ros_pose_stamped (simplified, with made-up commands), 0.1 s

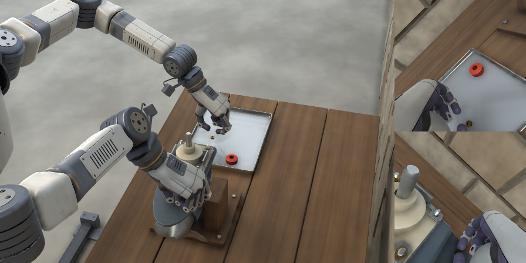R 560 -10 175, 0 0 -100, 100 2 0, 0, tips 18 35 106, 19 55 108, 6 44 68, -10 40 60, -21 39 55. L 533 421 24, 0 0 -100, -96 27 0, 7, tips 18 -31 106, 18 -63 108, 6 -44 74, -10 -40 66, -21 -39 59. Base. Camera 767 -799 1012, -18 76 -62, 98 20 -3
right_pose: {position: {x: 0.5597, y: -0.0095, z: 0.1748}, orientation: {x: 0.701, y: 0.714, z: 0.001, w: 0.001}}
right_gripper: {position: 0.0000}
right_thumb: {thumb_x: 0.0177, thumb_y: 0.0349, thumb_z: 0.1063}
right_index: {index_x: 0.0190, index_y: 0.0553, index_z: 0.1084}
right_middle: {middle_x: 0.0064, middle_y: 0.0436, middle_z: 0.0677}
right_ring: {ring_x: -0.0096, ring_y: 0.0398, ring_z: 0.0601}
right_little: {little_x: -0.0208, little_y: 0.0393, little_z: 0.0546}
left_pose: {position: {x: 0.5327, y: 0.4214, z: 0.0236}, orientation: {x: 0.604, y: -0.797, z: 0.001, w: 0.001}}
left_gripper: {position: 0.0071}
left_thumb: {thumb_x: 0.0176, thumb_y: -0.0311, thumb_z: 0.1063}
left_index: {index_x: 0.0178, index_y: -0.0628, index_z: 0.1080}
left_middle: {middle_x: 0.0064, middle_y: -0.0437, middle_z: 0.0739}
left_ring: {ring_x: -0.0100, ring_y: -0.0400, ring_z: 0.0661}
left_little: {little_x: -0.0212, little_y: -0.0390, little_z: 0.0592}
base: {forward: 0.0000, left: 0.0000, turn_left: 0.000}

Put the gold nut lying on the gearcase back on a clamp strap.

right_pose: {position: {x: 0.5597, y: -0.0095, z: 0.1788}, orientation: {x: 0.701, y: 0.713, z: 0.001, w: 0.001}}
right_thumb: {thumb_x: 0.0186, thumb_y: 0.0404, thumb_z: 0.1041}
right_index: {index_x: 0.0198, index_y: 0.0502, index_z: 0.1056}
right_middle: {middle_x: 0.0064, middle_y: 0.0436, middle_z: 0.0647}
right_ring: {ring_x: -0.0096, ring_y: 0.0408, ring_z: 0.0571}
right_little: {little_x: -0.0208, little_y: 0.0403, little_z: 0.0526}
left_gripper: {position: 0.0073}
left_thumb: {thumb_x: 0.0176, thumb_y: -0.0310, thumb_z: 0.1067}
left_index: {index_x: 0.0173, index_y: -0.0622, index_z: 0.1079}
left_middle: {middle_x: 0.0064, middle_y: -0.0437, middle_z: 0.0740}
left_ring: {ring_x: -0.0101, ring_y: -0.0399, ring_z: 0.0661}
left_little: {little_x: -0.0208, little_y: -0.0390, little_z: 0.0592}
